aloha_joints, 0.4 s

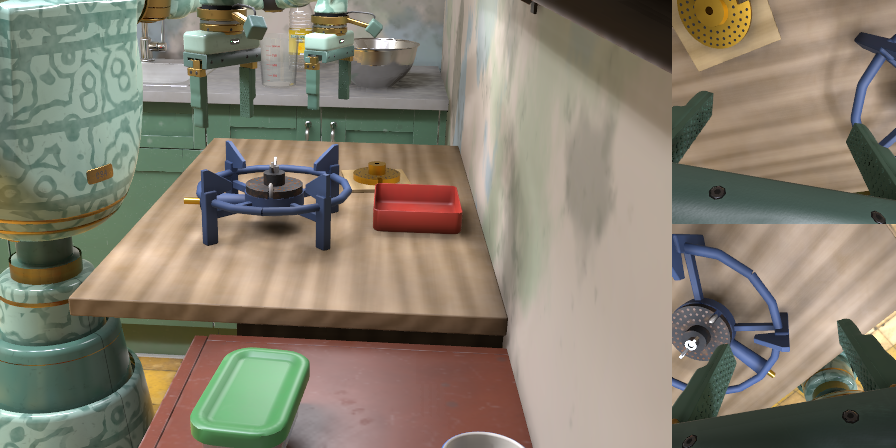R joints 111 14 -96 101 -108 103 -117, 409 -3 224, 0 0 -100, -16 -99 0, 84. L joints 86 77 -74 120 131 -118 83, 385 367 185, 0 0 -100, 0 -100 0, 110. Torso joints 353. Base. Camera 1098 -969 473, -43 84 -34, 88 47 2
[1.499, 1.351, -1.296, 2.100, 2.282, -2.063, 1.441, 1.00, 1.943, 0.239, -1.678, 1.757, -1.881, 1.791, -2.042, 0.76, 0.353, 0.000, 0.000, 0.000]

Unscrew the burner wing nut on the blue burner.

[1.467, 1.532, -1.279, 2.164, 2.278, -2.023, 1.307, 1.00, 1.852, -0.018, -1.663, 1.541, -1.950, 1.787, -1.503, 0.42, 0.353, 0.000, 0.000, 0.000]
